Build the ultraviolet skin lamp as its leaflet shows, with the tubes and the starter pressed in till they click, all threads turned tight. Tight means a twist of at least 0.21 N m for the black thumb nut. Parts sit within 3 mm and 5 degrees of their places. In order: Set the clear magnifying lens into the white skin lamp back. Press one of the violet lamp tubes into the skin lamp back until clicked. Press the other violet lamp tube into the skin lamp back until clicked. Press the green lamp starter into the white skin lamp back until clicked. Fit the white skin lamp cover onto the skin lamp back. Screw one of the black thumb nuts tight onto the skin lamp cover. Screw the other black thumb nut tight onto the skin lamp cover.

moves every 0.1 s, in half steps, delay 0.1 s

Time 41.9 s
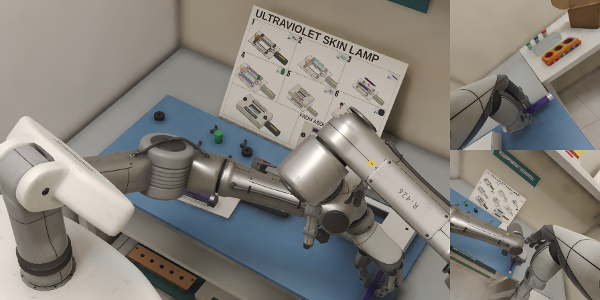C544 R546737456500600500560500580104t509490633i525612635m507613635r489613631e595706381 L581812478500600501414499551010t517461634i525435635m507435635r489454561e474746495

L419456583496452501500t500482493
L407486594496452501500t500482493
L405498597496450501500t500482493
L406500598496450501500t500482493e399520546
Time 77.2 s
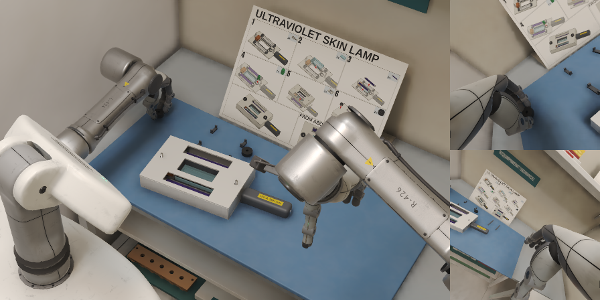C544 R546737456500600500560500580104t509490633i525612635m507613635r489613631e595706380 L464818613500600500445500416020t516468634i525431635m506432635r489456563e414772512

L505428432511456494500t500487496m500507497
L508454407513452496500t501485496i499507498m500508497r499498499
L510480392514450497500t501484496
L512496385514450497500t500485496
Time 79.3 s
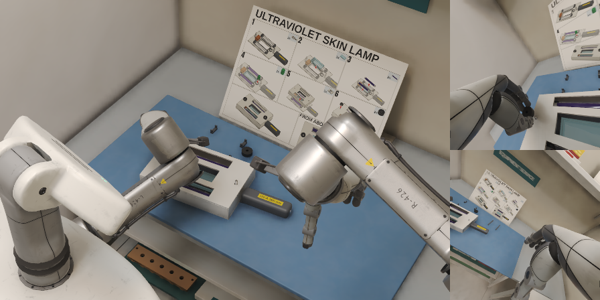C544 R546737456500600500560500580104t509490633i525612635m507613635r489613631e595706380 L469804566493597525524526406019t516467634i525431635m507432635r488453560e416799479

L499500499t499485496
L500512500t499485495
L501522501t499485495
L500520500499500499500t499485495
L499510499t499485496
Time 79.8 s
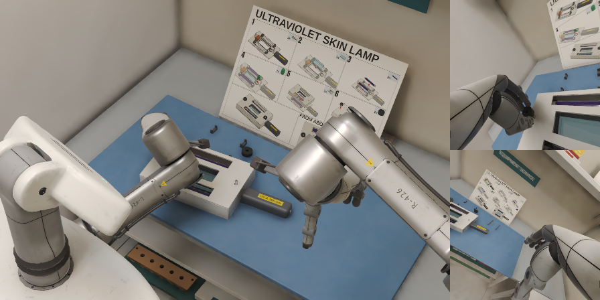C544 R546737456500600500560500580104t509490633i525612635m507613635r489613631e595706380 L469807567493597525524526406019t516467634i525431635m507432635r488453560e416800478

L497504503t499485496
L496500507t499485496
L496500507491500497500t499485496
L496500507480500495500t499485495
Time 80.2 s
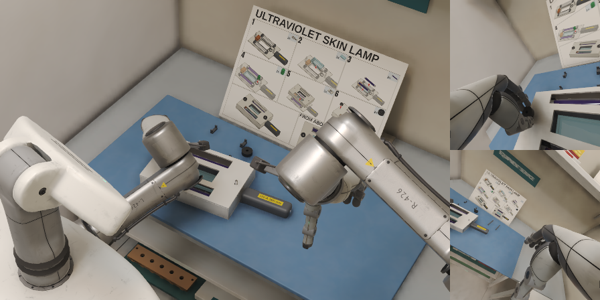C544 R546737456500600500560500580104t509490633i525612635m507613635r489613631e595706380 L469808567494597524524525406019t516467634i525431635m507432635r488453560e416800478

L496498507473500493500t499485495
L496498504472500492500t499485495
L497502503477500495500t499485496
L499502501486500497500t499485496
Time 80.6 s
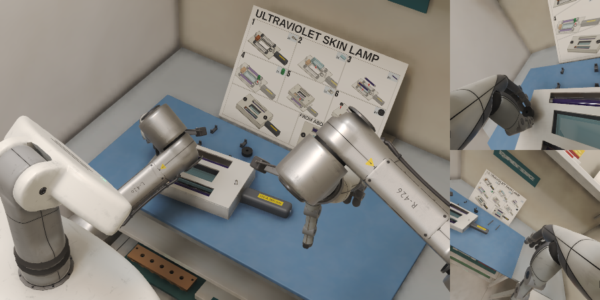C544 R546737456500600500560500580104t509490633i525612635m507613635r489613631e595706380 L469809568499600507525508404019t516467634i525431635m507432635r488453560e420797482

L499502499493500499500t499485496
Lt499486496i499508498
Lt499486496m500509497
Lt498486496
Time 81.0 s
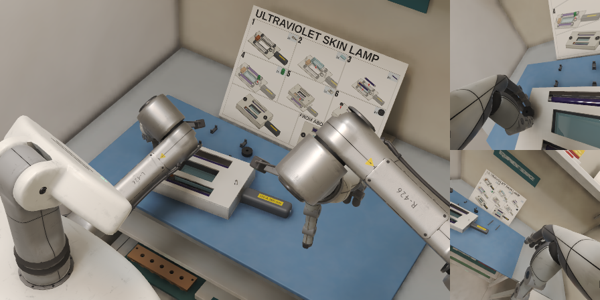C544 R546737456500600500560500580104t509490633i525612635m507613635r489613631e595706380 L469810568500600501525500403019t516467634i526431635m507432635r488453560e422796483

L497500497500504500500t498486496
L499500499500528500500t498486496m499509496
L499500499500556500500t498486496
L499500499499588499500t498485496e415500521
L499500499499610499500t498485496m500508497
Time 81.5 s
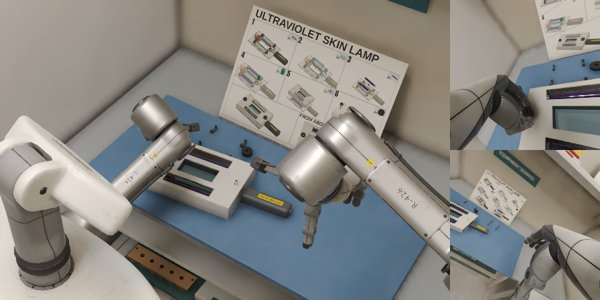C544 R546737456500600500560500580104t509490633i525612635m507613635r489613631e595706380 L469810568500600501506501400019t516467634i525431635m507433635r488453560e417797484

L499500499499620499500t498485496
L499500499500622497500t498485495
L500500497500622497500t498485495
L500500497499620499500t498485495
